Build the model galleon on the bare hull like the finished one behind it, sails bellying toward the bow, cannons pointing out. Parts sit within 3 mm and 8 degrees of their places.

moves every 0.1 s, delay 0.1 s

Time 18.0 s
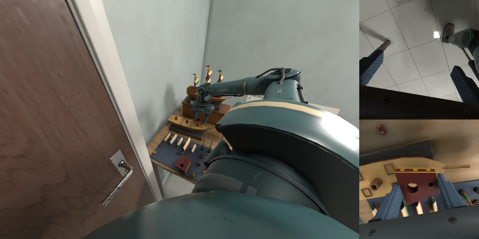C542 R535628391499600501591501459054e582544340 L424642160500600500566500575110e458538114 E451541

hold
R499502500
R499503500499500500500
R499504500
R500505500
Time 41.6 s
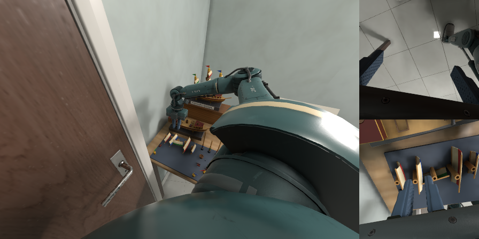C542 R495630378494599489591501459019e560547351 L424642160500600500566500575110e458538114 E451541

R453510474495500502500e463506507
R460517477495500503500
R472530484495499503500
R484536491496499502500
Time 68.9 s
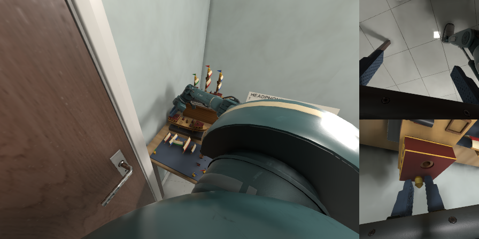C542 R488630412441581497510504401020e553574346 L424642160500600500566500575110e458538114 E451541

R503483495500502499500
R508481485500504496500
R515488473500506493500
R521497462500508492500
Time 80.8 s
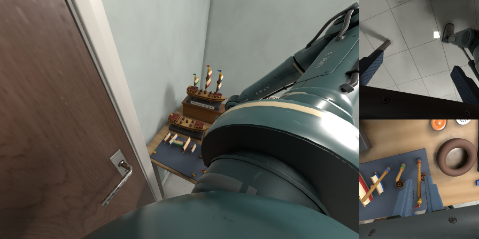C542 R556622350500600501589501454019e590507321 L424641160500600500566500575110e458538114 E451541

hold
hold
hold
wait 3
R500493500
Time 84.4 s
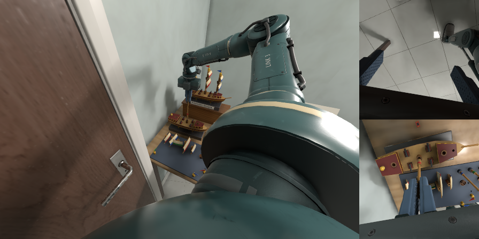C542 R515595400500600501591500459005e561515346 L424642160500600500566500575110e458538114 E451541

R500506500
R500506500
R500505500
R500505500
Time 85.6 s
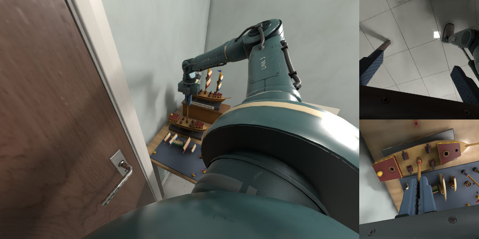C542 R515602400500600501588500453005e560517347 L424642160500600500566500575110e458538114 E451541

R500506500500510500500
R500505500500509500500
R500504500501508500500
R500503500501506500500
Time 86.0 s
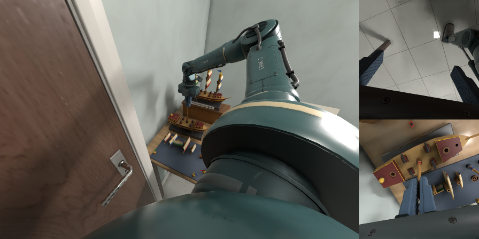C542 R515604400500600501580500440005e558517348 L424642160500600500566500575110e458538114 E451541

R500502500500503500500
R500500500500500500500
R500500500500498500500
hold
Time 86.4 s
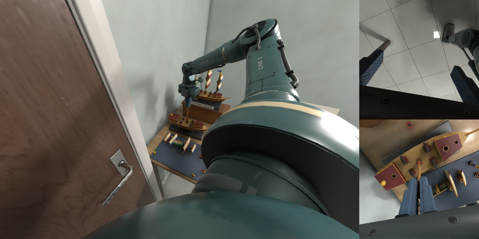C542 R515605400500600501577501436005e558517348 L424642160500600500566500575110e458538114 E451541

hold
hold
hold
R500500500500499500510
R500500500500499500509
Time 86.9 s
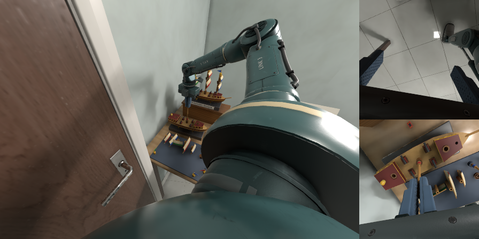C542 R515605400500600501578501437005e558517348 L424642160500600500566500575110e458538114 E451541

hold
hold
hold
R501495500
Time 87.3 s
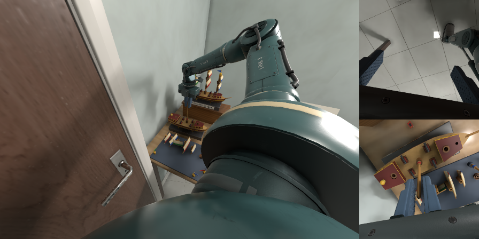C542 R515605400500600501578501438014e558517348 L424642160500600500566500575110e458538114 E451541

R501487500
R500474500
R500464499
R508465489
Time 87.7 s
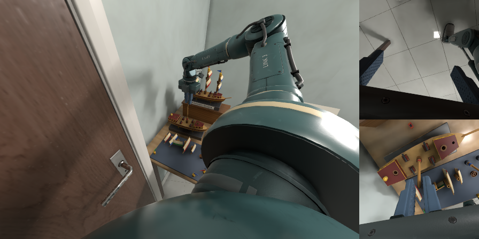C542 R515596400500600501578501438014e560514346 L424642160500600500566500575110e458538114 E451541

R519476474
R525491465e540497478
R527503461499500501486e537496476
R520511469
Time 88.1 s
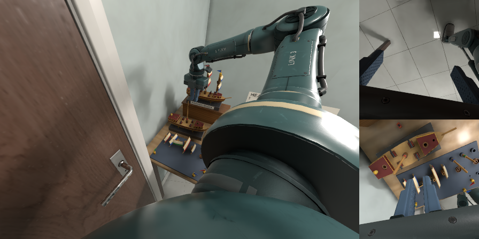C542 R523588388499600502578502438014e573511339 L424642160500600500566500575110e458538114 E451541

R511514482
R505512492
R502505498
hold
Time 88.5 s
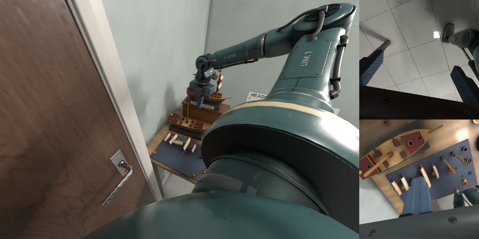C542 R528593381499600501578501438000e580510333 L424642160500600500566500575110e458538114 E451541

hold
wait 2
Re502504501
Re508514501
Re513526502
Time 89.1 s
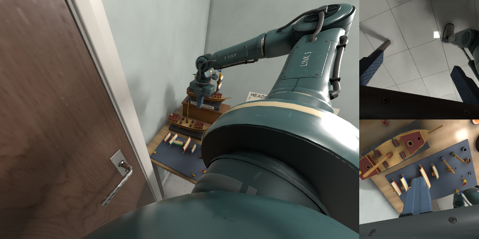C542 R528593381499600501578501438000e580511334 L424642160500600500566500575110e458538114 E451541

Re513530502
Re511529502
Re508527502
R499500500e506525502
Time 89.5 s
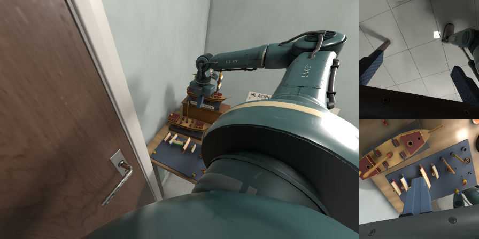C542 R528593381499600501578501437000e586523334 L424641160500600500566500575110e458538114 E451541

Re503520502
R499501500500499499500e503517501
Re502515501
hold
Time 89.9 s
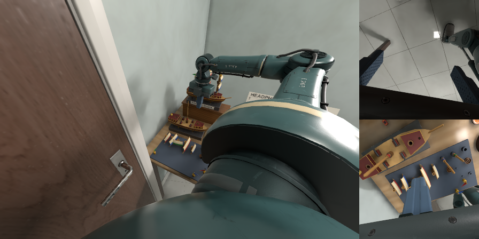C542 R528593381499600501578501438000e588532335 L424642160500600500566500575110e458538114 E451541

R500499500e502508500
Re501510501
hold
Re501506500
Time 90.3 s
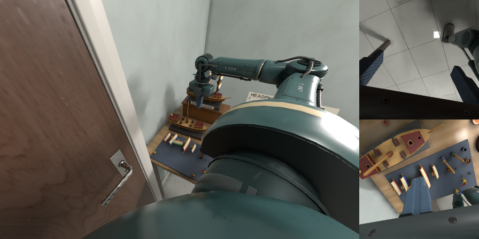C542 R528593381499600501578501438000e588536335 L424642160500600500566500575110e458538114 E451541

hold
hold
Re501502501
hold
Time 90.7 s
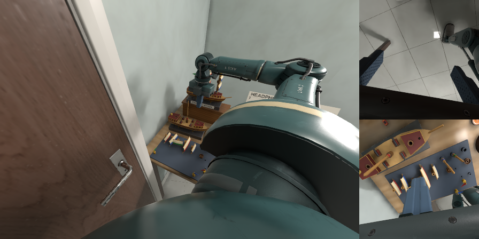C542 R528592381500600501578501438000e588537335 L424641161500600500566500575110e458538114 E451541

hold
R500500500e501503501
hold
hold
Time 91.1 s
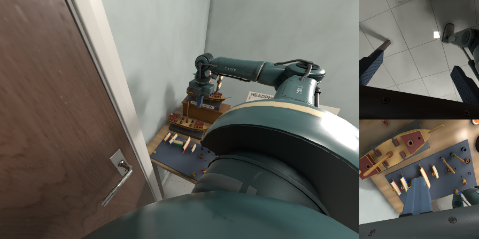C542 R528592381500600501578501438000e588538335 L424641160500600500566500575110e458538114 E451541

hold
hold
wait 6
R503506493500501500518
R507513485
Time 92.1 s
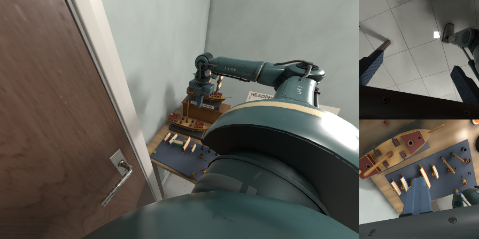C542 R528592381499600501578501437000e588538335 L424641160500600500566500575110e458538114 E451541

R512522475500502500500
R515529466500503500500
R516531463500503500500
R515530465500503500500
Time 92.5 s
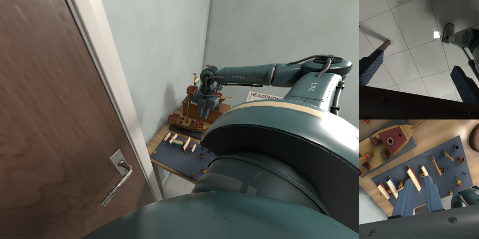C542 R534603368500600501576501435018e594533329 L424641160500600500566500575110e458538114 E451541

R510526476500502500500
R505520488
R502511496
hold
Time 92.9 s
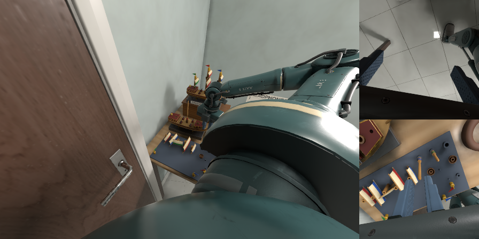C542 R537613360500600501574501433018e597528324 L424641160500600500566500575110e458538114 E451541

R500500500
hold
R500502500
R500509500500501501500
R499516500
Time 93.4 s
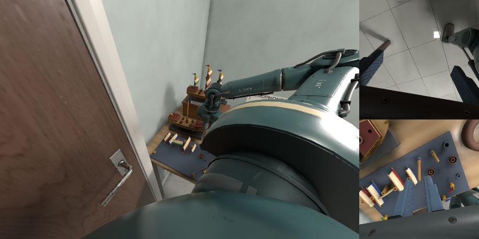C542 R537615360500600501574501433018e597528325 L424641160500600500566500575110e458538114 E451541

R499518500
R500518500
R500516500
R500513500
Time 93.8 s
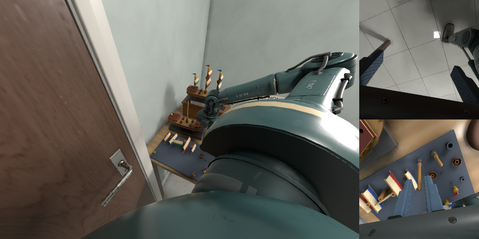C542 R537623360499600501574501432018e595530327 L424641160500600500566500575110e458538114 E451541

R500508500
R500504500
R500502500
hold
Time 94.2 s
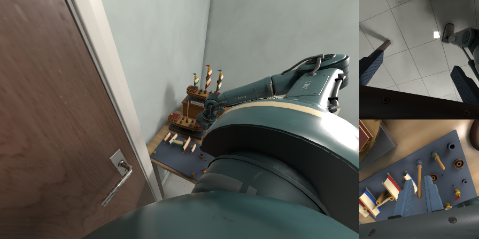C542 R537626360499600501574502432018e594532329 L424641160500600500566500575110e458538114 E451541

hold
R500500500500500500482
hold
hold
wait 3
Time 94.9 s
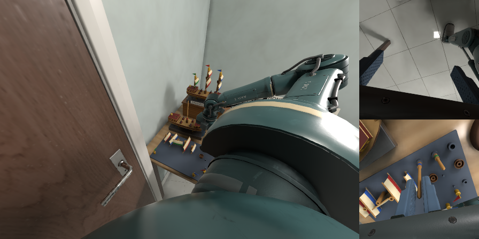C542 R537626360499600501574502432008e594532329 L424641160500600500566500575110e458538114 E451541

hold
hold
R500500500
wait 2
R500492500
R500483500
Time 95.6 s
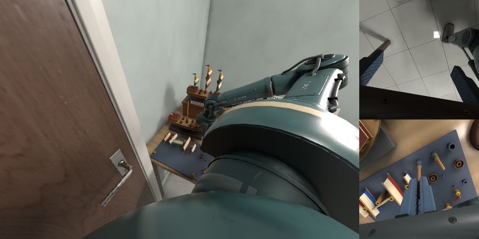C542 R537626360499600501574501432005e594532329 L424641160500600500566500575110e458538114 E451541

R500471502500499500500e507496490
R499462508
R497463522500499500500
R495469536499498500500
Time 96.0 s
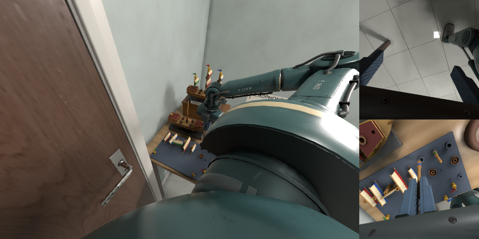C542 R537611362499600502574502433005e597529325 L424641161500600500566500575110e458538114 E451541

R492475544499498500500
R492476547
R493477545501498499500
R494479542
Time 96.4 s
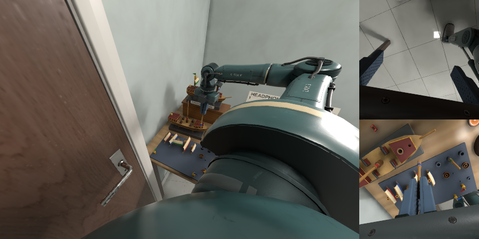C542 R534600381499600500576501435005e592535331 L424641160500600500566500575110e459538114 E451541

R495491530501499500500
R497503516
R499505505
R500502501
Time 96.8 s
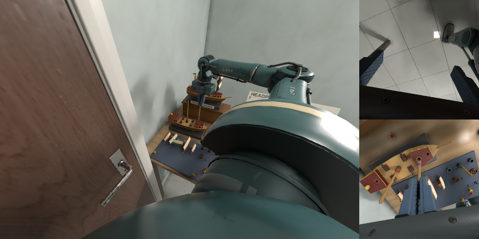C542 R533597392499600501577501436005e585541338 L424641160500600500566500575110e459538114 E451541

hold
hold
R500501500
R500502500
R500504500
